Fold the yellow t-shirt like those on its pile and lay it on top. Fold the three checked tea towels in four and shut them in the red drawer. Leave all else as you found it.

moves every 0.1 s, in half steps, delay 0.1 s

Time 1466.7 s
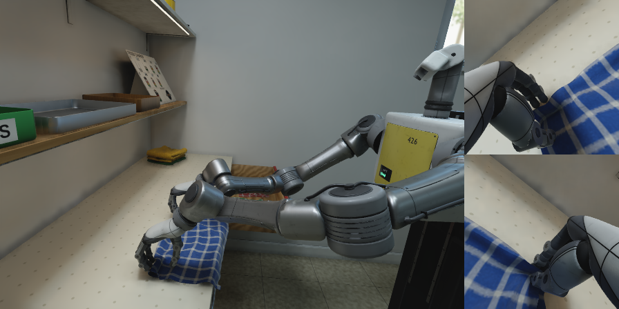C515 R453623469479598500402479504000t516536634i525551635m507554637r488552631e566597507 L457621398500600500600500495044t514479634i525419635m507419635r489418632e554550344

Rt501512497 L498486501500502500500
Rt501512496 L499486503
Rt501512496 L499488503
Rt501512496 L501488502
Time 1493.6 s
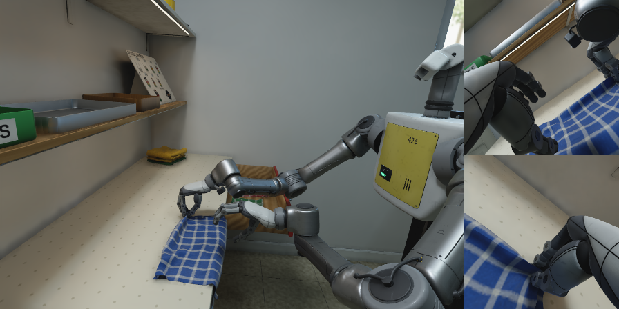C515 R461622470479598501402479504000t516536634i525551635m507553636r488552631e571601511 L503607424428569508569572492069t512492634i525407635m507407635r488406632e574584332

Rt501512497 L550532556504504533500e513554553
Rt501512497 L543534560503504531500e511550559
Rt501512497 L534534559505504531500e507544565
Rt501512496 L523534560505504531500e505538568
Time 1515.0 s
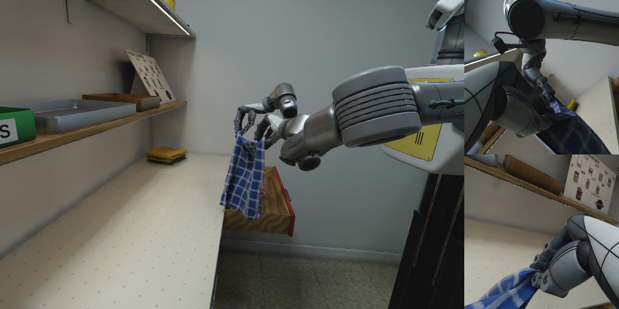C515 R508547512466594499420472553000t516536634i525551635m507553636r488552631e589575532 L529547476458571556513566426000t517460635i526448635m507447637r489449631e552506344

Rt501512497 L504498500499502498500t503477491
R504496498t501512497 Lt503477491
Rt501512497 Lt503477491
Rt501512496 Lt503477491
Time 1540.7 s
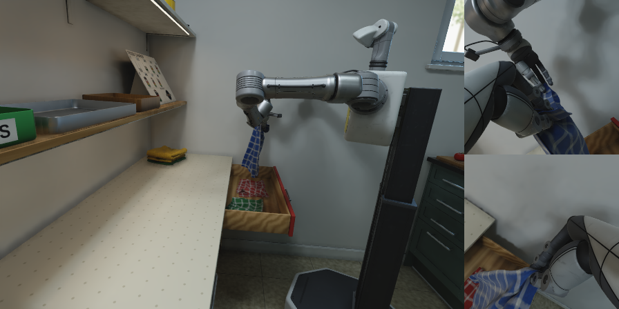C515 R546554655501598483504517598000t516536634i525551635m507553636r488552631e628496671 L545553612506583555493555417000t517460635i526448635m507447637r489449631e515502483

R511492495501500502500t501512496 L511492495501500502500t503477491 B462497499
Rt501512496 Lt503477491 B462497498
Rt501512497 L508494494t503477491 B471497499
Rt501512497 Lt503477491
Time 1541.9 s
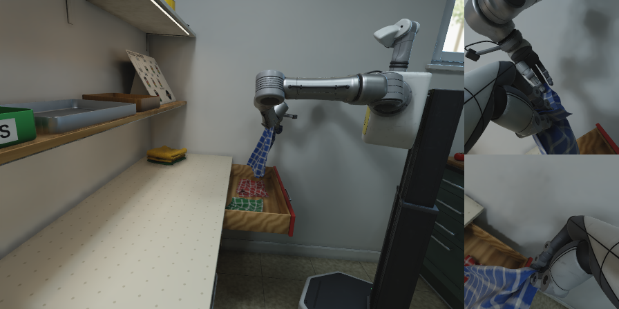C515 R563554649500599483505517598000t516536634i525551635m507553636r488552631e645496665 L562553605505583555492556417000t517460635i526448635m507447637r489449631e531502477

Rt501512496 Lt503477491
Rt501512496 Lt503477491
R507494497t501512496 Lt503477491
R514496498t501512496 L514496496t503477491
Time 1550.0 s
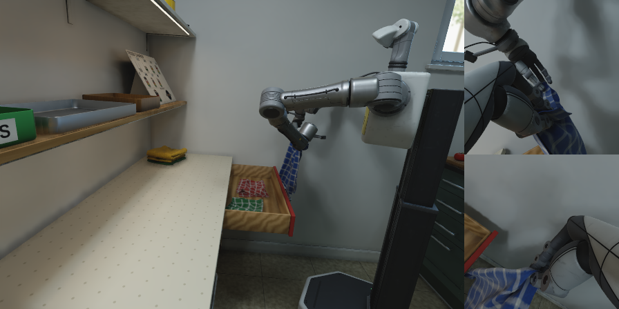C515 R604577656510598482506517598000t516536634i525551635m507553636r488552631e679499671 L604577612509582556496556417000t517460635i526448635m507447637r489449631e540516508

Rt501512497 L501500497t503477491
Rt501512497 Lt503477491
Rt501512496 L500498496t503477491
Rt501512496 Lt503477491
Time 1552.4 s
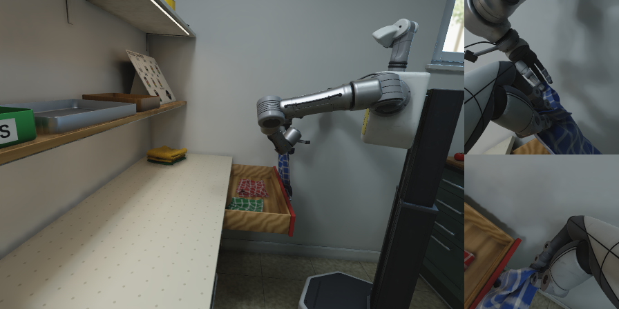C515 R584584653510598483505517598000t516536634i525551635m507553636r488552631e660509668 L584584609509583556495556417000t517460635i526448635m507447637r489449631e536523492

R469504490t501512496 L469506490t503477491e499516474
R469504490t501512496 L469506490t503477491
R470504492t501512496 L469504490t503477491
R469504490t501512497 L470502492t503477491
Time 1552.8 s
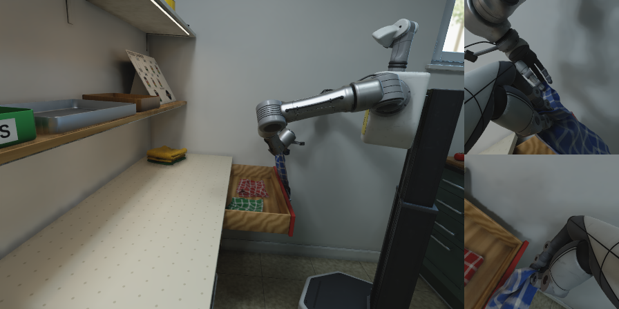C515 R577586651510598482505517598000t516536634i525551635m507553636r488552631e653511666 L576586607509583556496556417000t517460635i526448635m507447637r489449631e536527487

R469504490t501512497 L470504492t503477491
R472502491t501512497 L472504491t503477491
R475502489t501512496 L475502489t503477491
R481500493t501512496 L482500490t503477491
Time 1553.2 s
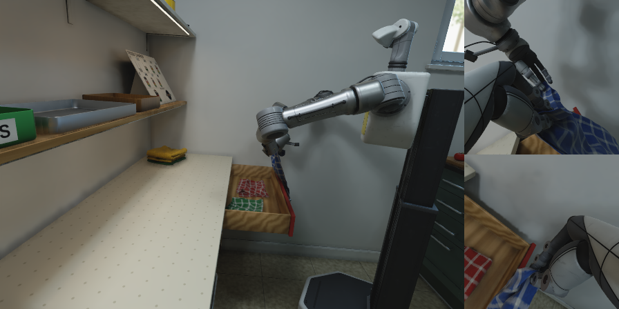C515 R570587650510598483505517598000t516536634i525551635m507553636r488552631e647513664 L570587606509583556495556417000t517460635i526448635m507447637r489449631e537532481

R489498494t501512496 L490498493t503477491
R494498496t501512497 L496498495t503477491
Rt501512497 Lt503477491
Rt501512497 Lt503477491
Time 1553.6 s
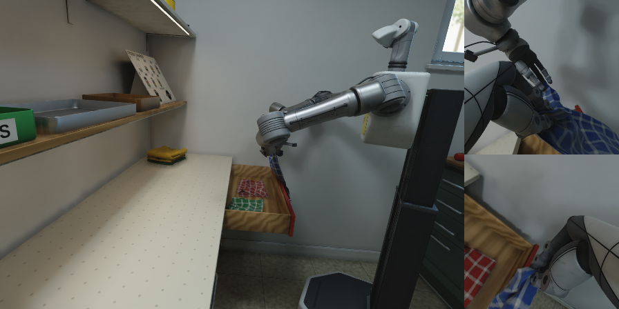C515 R568587649509598483505517598000t516536634i525551635m507553636r488552631e644514663 L567588605509583556496556417000t517460635i526448635m507447637r489449631e538536477

Rt501512496 L502496499t503477491
Rt501512496 Lt503477491
Rt501512496 Lt503477491
Rt501512496 Lt503477491
Rt501512497 Lt503477491
Rt501512497 Lt503477491
R499498498t501512497 L501496497t503477491
R495500498t501512496 L497500497t503477491
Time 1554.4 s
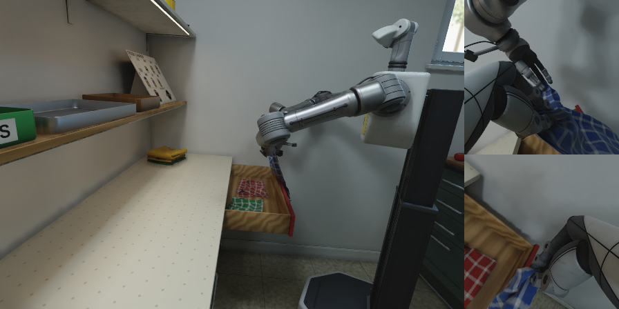C515 R568587649509598483505517598000t516536634i525551635m507553636r488552631e644514663 L567588605509582556496556417000t517460635i526448635m507447637r489449631e538536477

R488504499t501512496 L488504499t503477491
R479508498t501512496 L482506499t503477491
R473510499t501512496e472504486 L476508500t503477491
R471510500t501512497 L473512499t503477491
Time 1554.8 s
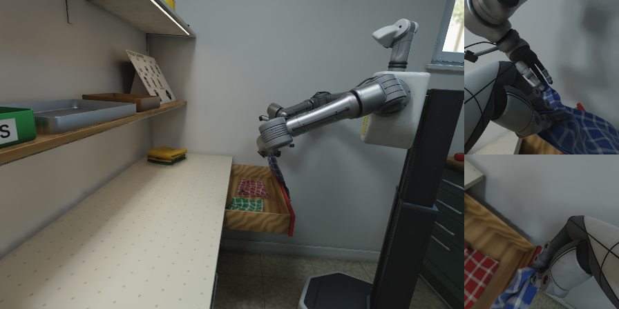C515 R564589649509598483505517598000t516536634i525551635m507553636r488552631e642515662 L564589606509583556495556417000t517460635i526448635m507447637r489449631e540541475

R471512498t501512497 L471512500t503477491
R471512500t501512497 L471512500t503477491
R471514500501500502500t501512496 L471512500t503477491
R471514500t501512496 L471514500t503477491
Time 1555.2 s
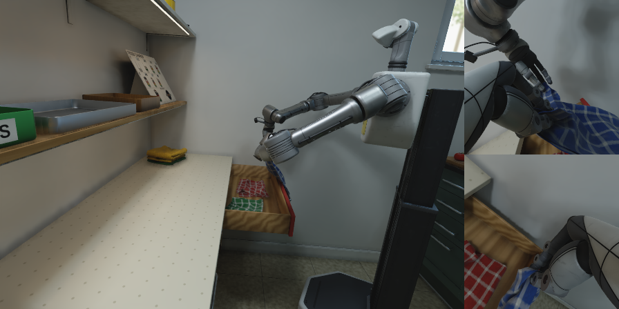C515 R557592650510598482505517598000t516536634i525551635m507553636r488552631e636517658 L557592606509583556495556417000t517460635i526448635m507447637r489449631e546552473

R471514500t501512496 L471514500t503477491
R470514501502500504500t501512496 L471516500t503477491
R471514500t501512497 L471516500t503477491
R473516499500500504500t501512497 L472514502t503477491
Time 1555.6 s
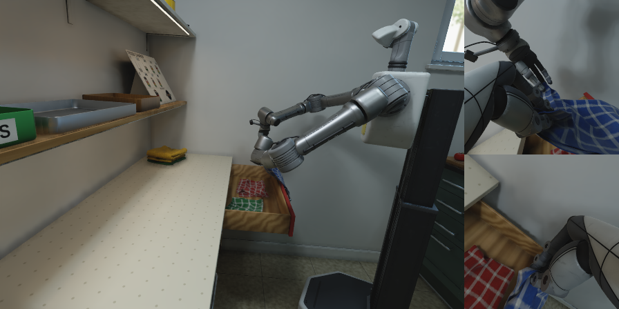C515 R551596650508598483505517598000t516536634i525551635m507553636r488552631e631520655 L550596606509582556496556417000t517460635i526448635m507447637r489449631e552559473

R472516502500500504500t501512497 L471514500t503477491e525528517
R471516500500500504500t501512496 L474516501t503477491e524526520
R474516501501500506500t501512496 L472518502t503477491e518518520
R474516501t501512496 L472518502t503477491
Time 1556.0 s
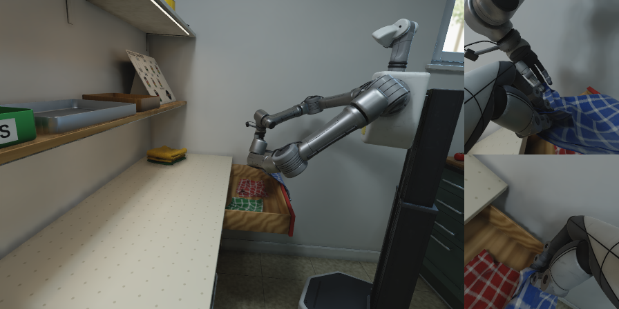C515 R544600650506598482505518598000t516536634i525551635m507553636r488552631e626523651 L544600607509582556495556418000t517460635i526448635m507447637r489449631e556565476

R474518501502500505500t501512496 L471518500t503477491
R473518499501500506500t501512497 L472516502t503477491
R474518501t501512497 L473518499t503477491
R474516501501502506500t501512497 L474518501t503477491
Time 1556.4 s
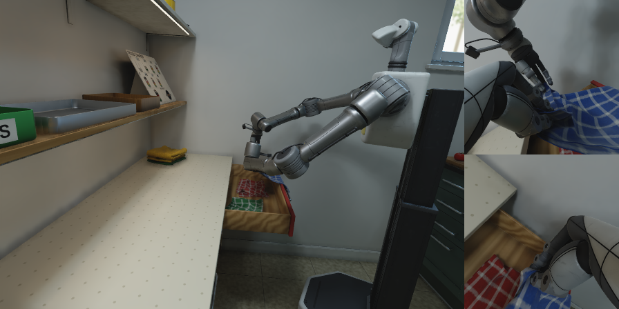C515 R538605651503598482504518598000t516536634i525551635m507553636r488552631e623526647 L538604608510582556495556418000t517460635i526448635m507447637r489449631e559567480

R474516501t501512496 L473518499t503477491
R474516501501500506500t501512496 L471516500t503477491
R473516499501498506500t501512496e474508472 L474514501499500503500t503477491
R478514499502500505500t501512496 L476512500t503477491
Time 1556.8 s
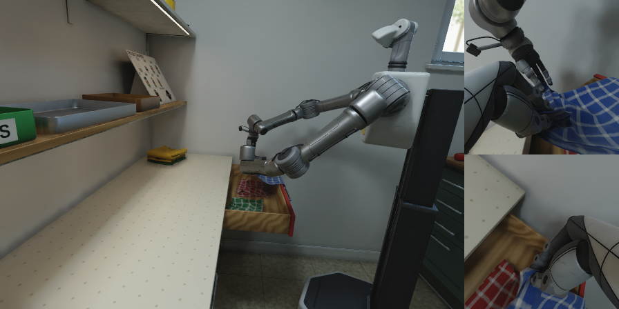C515 R531609651499598482504518598000t516536634i525551635m507553636r488552631e618529642 L531609608509582556495556418000t517460635i526448635m507447637r489449631e561568484

R480508500502500505500t501512497 L480510500t503477491
R487506500t501512497 L484508499t503477491
R492504497500500504500t501512497 L490504498t503477491
Rt501512496 L497500499501500502500t503477491
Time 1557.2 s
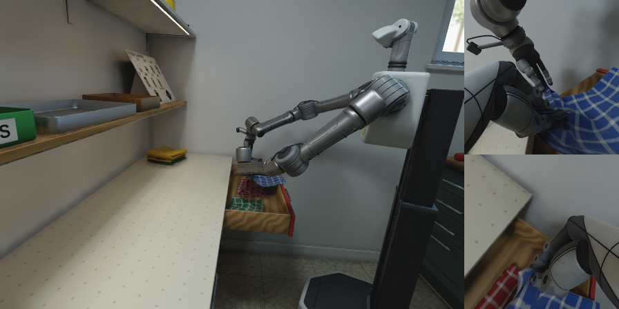C515 R527612652497598483503517598000t516536634i525551635m507553636r488552631e615530638 L527611608509583556495556417000t517460635i526448635m507447637r489449631e562568488

R502498499t501512496 Lt503477491
Rt501512496 Lt503477491
Rt501512496 Lt503477491
Rt501512497 Lt503477491
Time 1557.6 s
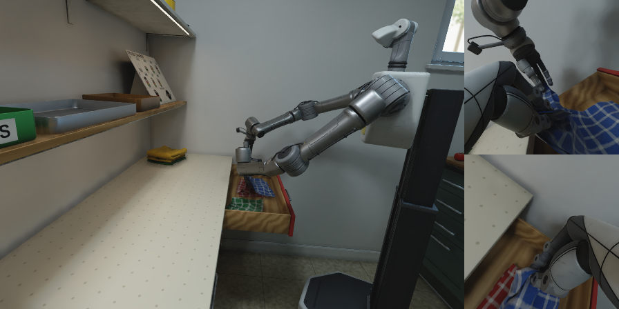C515 R527612652496598483503518598000t516536634i525551635m507553636r488552631e615530638 L526612609508583556494556418000t517460635i526448635m507447637r489449631e562568489

Rt501512497 Lt503477491
Rt501512497 Lt503477491
Rt501512496 Lt503477491
Rt501512496 Lt503477491
Rt501512496 Lt503477491
Rt501512496 Lt503477491
R499496498t501512497 L499498498t503477491
R493498499t501512497 L492498497t503477491
R484498499501500502500t501512497 L484496499t503477491
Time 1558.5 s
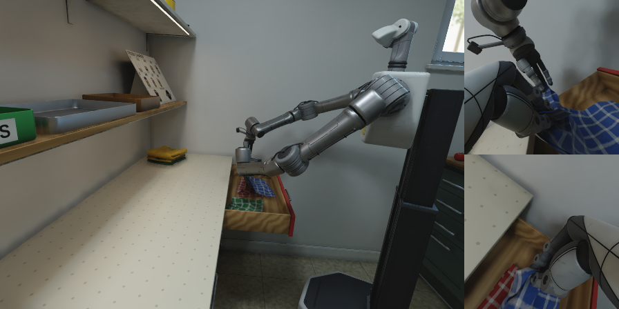C515 R526612652496598483503518598000t516536634i525551635m507553636r488552631e615530638 L526612609508583556494556418000t517460635i526448635m507447637r489449631e562568489

R478498499t501512496 L478498499499500503500t503477491
R475498503500500504500t501512496 L474498501t503477491
R475498503501500506500t501512496 L474498501499500503500t503477491
R480498505t501512496 L477500504t503477491
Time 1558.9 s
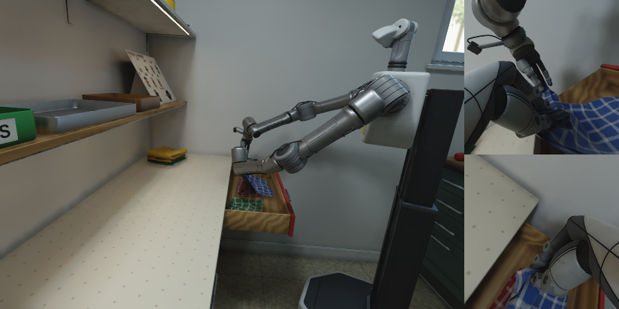C515 R521612652494598482503518598000t516536634i525551635m507553636r488552631e611531633 L520612609507583556494556417000t517460635i526448635m507447637r489449631e561566492

R486500502501500506500t501512497 L484500503500498504500t503477491
R491500504t501512497 L488500503t503477491
R497502503502500504500t501512497 L495502502t503477491
R499504503502500504500t501512496 L499506503t503477491
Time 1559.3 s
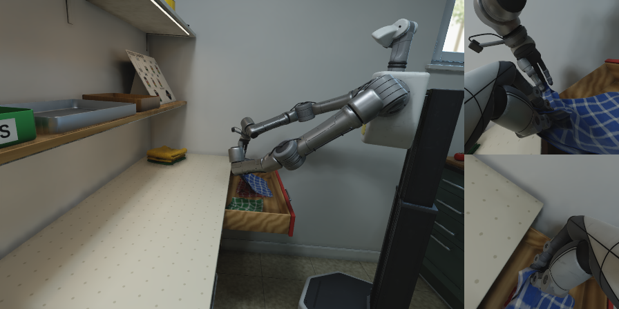C515 R517613654491598482502518598000t516536634i525551635m507553636r488552631e608532629 L517613610505583556493556417000t517460635i526448635m507447637r489449631e561564497

R503510503t501512496 L503512501t503477491
R505514502t501512496 L503512503t503477491
R505512502t501512496 L503510501t503477491
R504506498t501512497 L502506499t503477491
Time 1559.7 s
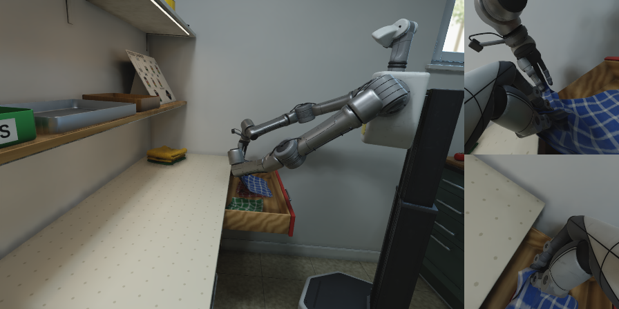C515 R517616655490598483502517598000t516536634i525551635m507553636r488552631e608534628 L516616611505583556493556417000t517460635i526448635m507447637r489449631e562564500

Rt501512497 Lt503477491
R504496498t501512497 Lt503477491
Rt501512496 Lt503477491
R504496498t501512496 Lt503477491
Rt501512496 Lt503477491
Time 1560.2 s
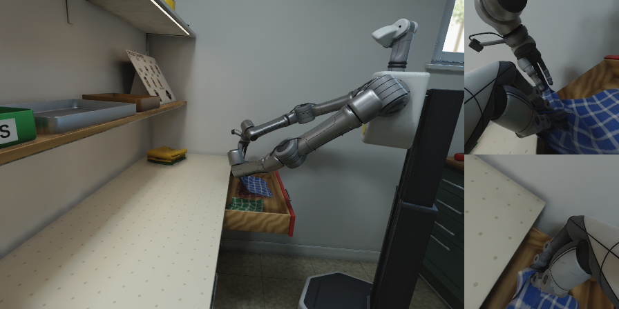C515 R517616655490598483502517598000t516536634i524551635m507553636r488552631e608534627 L516617611505583556493556417000t517460635i526448635m507447637r489449631e563564501

Rt501512497 Lt503477491
R505496498t501512497 L504494498t503477491
Rt501512497 Lt503477491
Rt501512496 Lt503477491
Rt501512496 Lt503477491
Rt501512496 Lt503477491
R505496498t501512496 Lt503477491
R510496498t501512497 L508498499500502500500t503477491
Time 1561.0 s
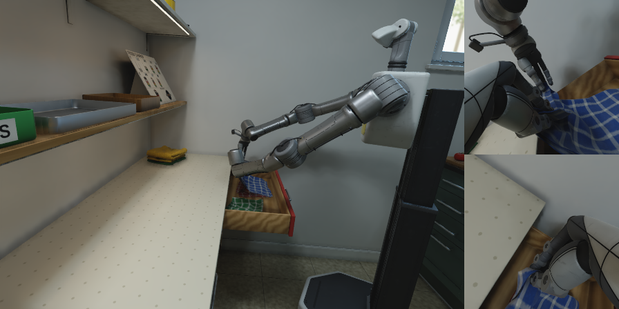C515 R517616655490598483502517598000t516536634i525551635m507553636r488552631e608534627 L516616611505583556493556417000t517460635i526448635m507447637r489449631e563564501

R515498500t501512497 L515498500t503477491
R522500501499500498500t501512497 L522498501t503477491
R528500503t501512496 L526500499499502498500t503477491
R529502502499502498500t501512496 L529504500t503477491
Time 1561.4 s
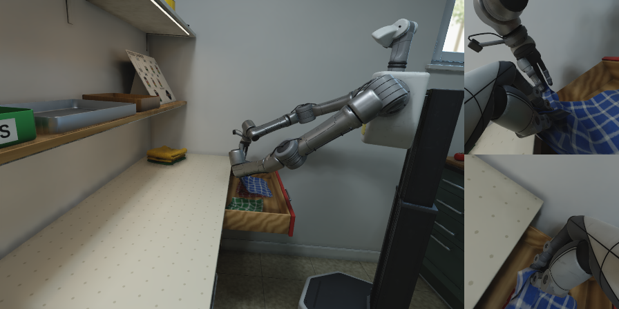C515 R519617655490598483502517598000t516536634i525551635m507553636r488552631e610534630 L519617612506583555493556417000t517460635i526448635m507447637r489449631e563565500

R532504503498502496500t501512496 L531506501499502498500t503477491
R531504501t501512496e511500515 L531506501498502496500t503477491
R531504501500500496500t501512497e510498513 L531504501t503477491
R531508501t501512497e509502509 L530506499499502498500t503477491
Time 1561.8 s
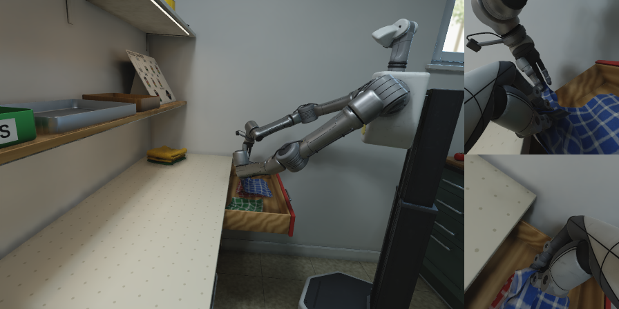C515 R525618656492598483503518598000t516536634i524551635m507553636r488552631e615534636 L525618612508584554492555417000t517460635i526448635m507447637r489449631e564567498

R531510501500500496500t501512497 L530508499t503477491
R530510499500500496500t501512496 L530510499t503477491
R529510500500500496500t501512496 L530512499499502498500t503477491
R529512500500500496500t501512496 L529512500t503477491
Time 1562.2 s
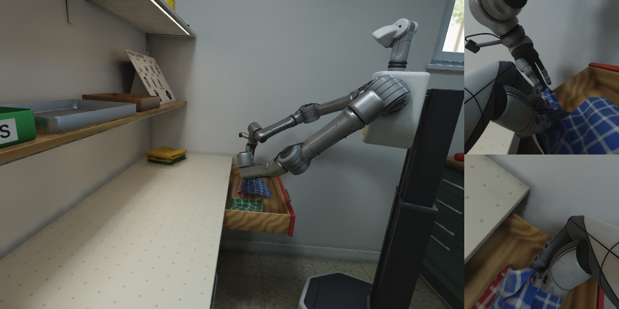C515 R532620656495598483504517598000t516536634i525551635m507553636r488552631e619535640 L531621613509584554492555417000t517460635i526448635m507447637r489449631e566569497

R528514498502500495500t501512496 L529512500t503477491
R529514500t501512497 L528512498498502501500t503477491
R526514499501500497500t501512497 L525514497t503477491
R526514499500500496500t501512497 L525516497t503477491
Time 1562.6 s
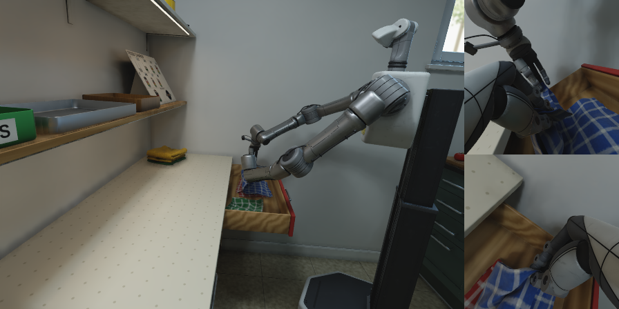C515 R537624657498599484504516599000t516536634i524551635m507553636r488552631e622536642 L537624613510584553492554416000t517460635i526448635m507447637r489449631e569571496

R525514497t501512496 L528516498499500498500t503477491
R525516497501500497500t501512496 L526514499t503477491
R526516499t501512496 L525514497t503477491
R524516500501500497500t501512496 L525516497t503477491
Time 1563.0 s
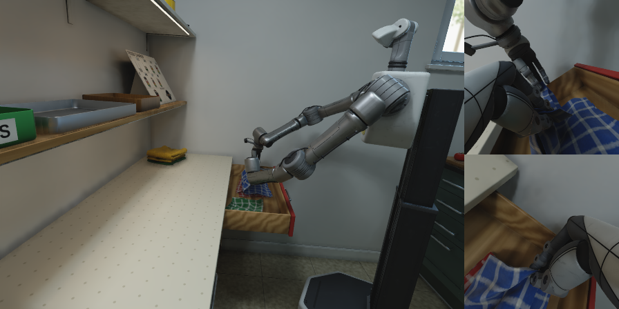C515 R543628657500599484504516599000t516536634i525551635m507553636r488552631e625538643 L542628614511585552492553416000t517460635i526448635m507447637r489449631e571574495

R523518498t501512497 L525518497498500501500t503477491
R524520496501500497500t501512497 L523520498t503477491
R523520498t501512497 L522520499t503477491
R519516498502500499500t501512496e502506499 L521518497t503477491
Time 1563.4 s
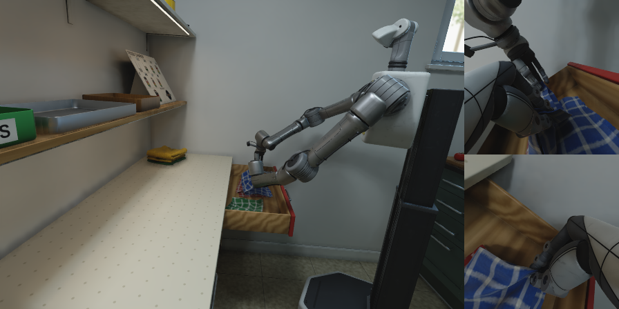C515 R548632657502599485505515599000t516536634i525551635m507553636r488552631e628540644 L547632614511585552492552415000t517460635i526448635m507447637r489449631e575576495

R519514498t501512496 L519514498t503477491
R514510498t501512496 L514510498t503477491
R510508498501500497500t501512497 L509506496t503477491
Rt501512497 L505502496498500501500t503477491
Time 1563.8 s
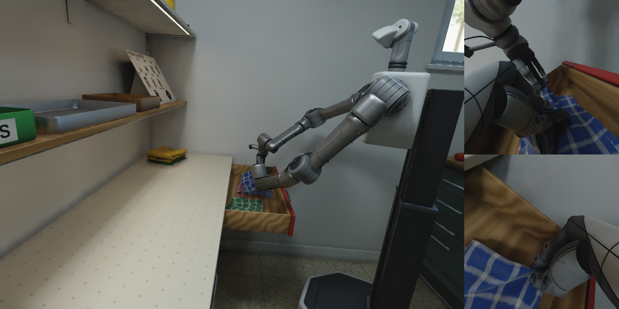C515 R551636657502599485505514599000t516536634i524551635m507553636r488552631e630541645 L551636614511585552492552415000t517460635i526448635m507447637r489449631e578578496

Rt501512497 Lt503477491
Rt501512496 L501498497t503477491
Rt501512496 Lt503477491
Rt501512496 Lt503477491
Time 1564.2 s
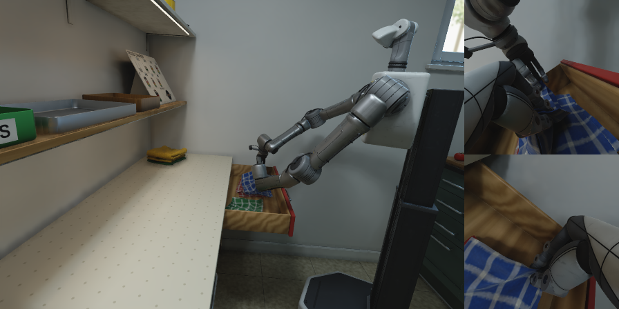C515 R552637657503599486505514599000t516536634i524551635m507553636r488552631e630542645 L552637614510585551491552415000t517460635i526448635m507447637r489449631e578578496

Rt501512497 Lt503477491
Rt501512497 Lt503477491
Rt501512497 Lt503477491
Rt501512496 Lt503477491
Rt501512496 Lt503477491
Rt501512496 Lt503477491
Rt501512497 Lt503477491
R501500497t501512497 L503498497t503477491
R504502498t501512497 L505500496t503477491
R507506497t501512496 L506504495500502500500t503477491
R509510496501500502500t501512496 L511508495t503477491
R510512493t501512496 L515510493500502500500t503477491
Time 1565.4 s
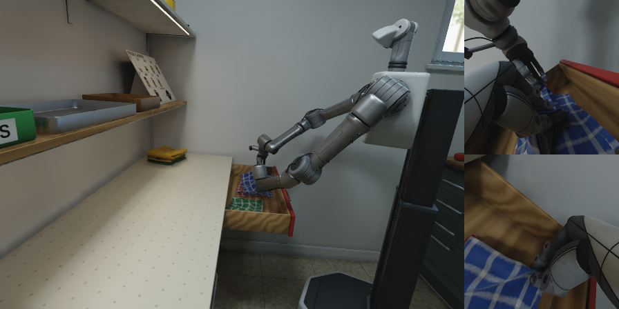C515 R552638657503599486505514599000t516536634i525551635m507553636r488552631e630542644 L552638613511585551491552415000t517460635i526448635m507447637r489449631e578579496

R513514494503500501500t501512497 L516512491t503477491
R513514494t501512497 L514512492499502498500t503477491
R512516492t501512497 L515512493t503477491
R511514495t501512496 L515510493498502501500t503477491
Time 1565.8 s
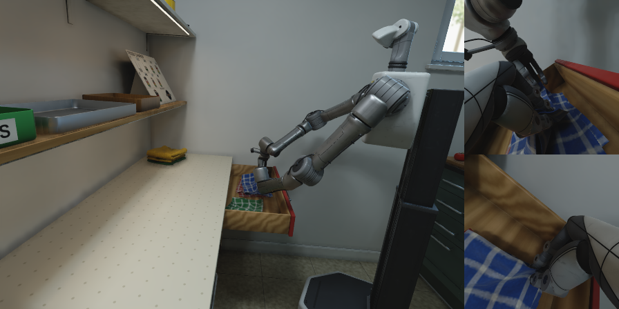C515 R555641656503599487505513599000t516536634i525551635m507553636r488552631e632545644 L555641612512586550490552415000t517460635i526448635m507447637r489449631e580580496

R511512495502498499500t501512496 L515510493498502501500t503477491
R509510496t501512497 L510508493500502500500t503477491
R506508495t501512497 L508504494500502500500t503477491
Rt501512497 L505502496t503477491
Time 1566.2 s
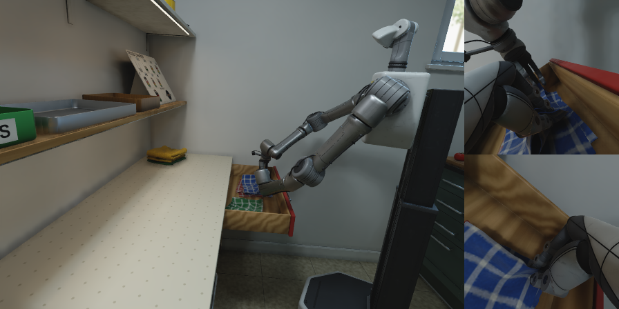C515 R557645656503599487504512599000t516536634i524551635m507553636r488552631e632547644 L558644612512586550489551415000t517460635i527448635m507447637r489449631e582581496

R504500498t501512497 L503500497t503477491
Rt501512497 Lt503477491
Rt501512497 Lt503477491
Rt501512497 Lt503477491
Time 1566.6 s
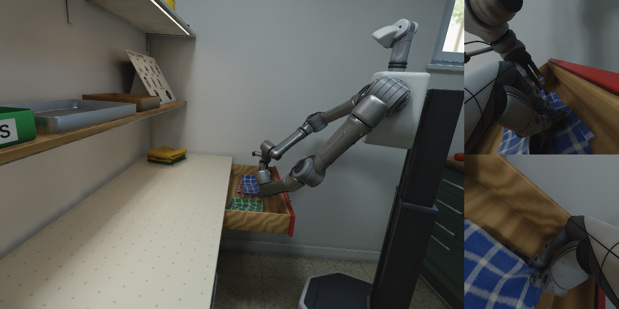C515 R557645655503599487504513599000t516536634i525551635m507553637r488552631e633547643 L558644611513586549489551415000t517460635i527448635m507447637r489449631e582581496

R501496497t501511496i499496498m499496497r500501500 Lt502480492i496509496m499506496r500498500
Rt500504498i500505501m500505499r500509501 L501496497t500492496i499497500m499495498r500490501
Rt499495499i501516502m500511498r500515501 L500494496t498509499i500481502m499482499r500483501
R501496497t498491501i500521501m500515500r500517500 Lt497516500i500478500m499478500r500481500
Rt498490501i500517500m499515500r500510499 L503494497t497518501i499481500m500482500r500488499
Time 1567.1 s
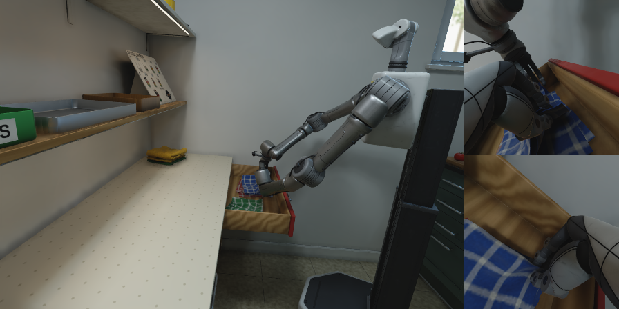C515 R557645655503599487504512599009t516535633i525561636m507561635r488563632e633547643 L558644611512586549489551414009t517462633i526437636m506435635r489436632e582581495

R501496497r500509499 L503494497t498510501i499491499m500492500r500490500
Rt500498500m500505500r500505500 L501494497t500503500r500494500
R501496497 L501494497
R501496497
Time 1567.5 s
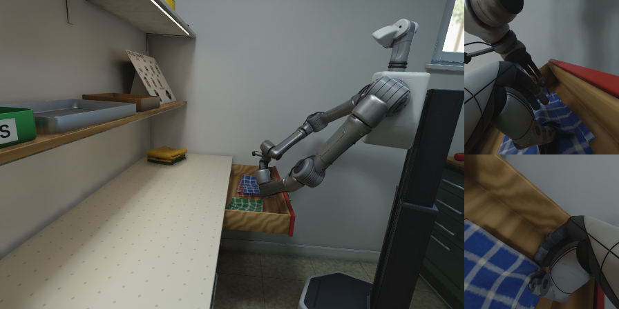C515 R557645655503599487504512599030t515527634i525574636m506574635r488574631e633547644 L558643611512586549489551415036t514476634i525423636m506423635r489423631e581581494

hold
hold
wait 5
R501490497 L501496488
R501482497 L502494479
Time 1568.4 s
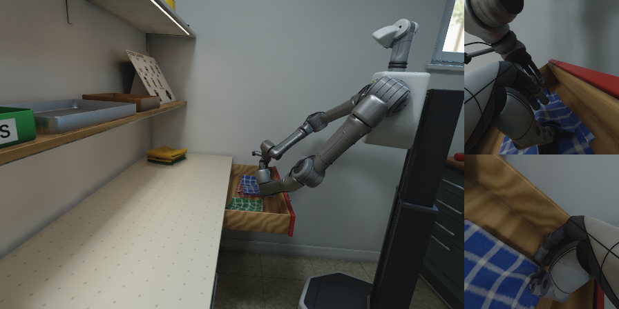C515 R557645655503599487504512599030t515527634i525574636m507574636r488574631e633547644 L558643611513586549489551415036t514475634i525423636m506423635r489423631e581581494

R501476497 L500492471
R502472499e498482510 L498488468
R502468499 L496484467
R499466498 L494478472
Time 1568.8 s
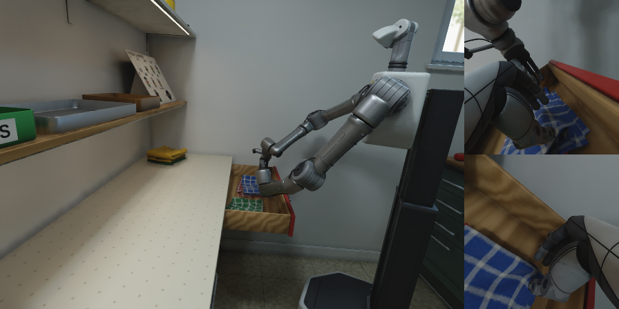C515 R557640656503599488504512599030t515527634i525574636m507574636r488574631e634544646 L558641605512586549489551414036t514475634i525423636m506423635r489423631e579582487

R499468498 L491472476
R497470499 L490466478
R497468497 L489462481e484490479
R495466498 L488462483e483488481
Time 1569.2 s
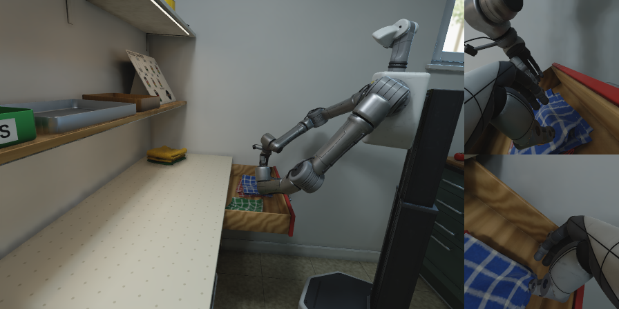C515 R557633655503599488504512599030t515527634i525574636m507574636r488574631e634541648 L556635600512586549489551414036t514475634i525423636m506423635r489423631e575581480

R495466498 L489464485498500501500
R496466495498498501500 L492464486495498502500
R494464496 L492466486492498501500
R492464497497498499500 L490466487490498502500
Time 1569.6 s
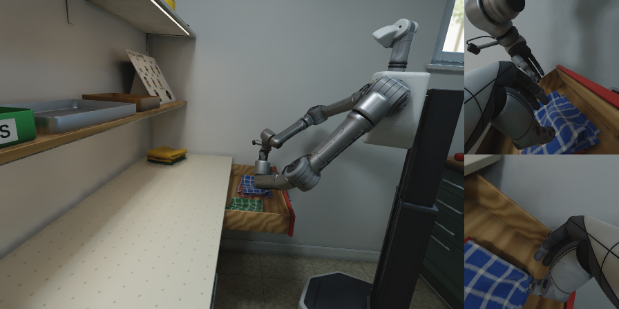C515 R555626655503599487503513599030t515527634i525574636m507574636r488574631e634537650 L553628597511588547489548413036t514475634i525423636m506423635r489423631e569577474

R491464495 L491466489491498504500
R490462492498500501500e488478503 L491466491491498504500
R490462492498500501500 L493466490492498501500
R490460492497498499500 L491464491492498501500
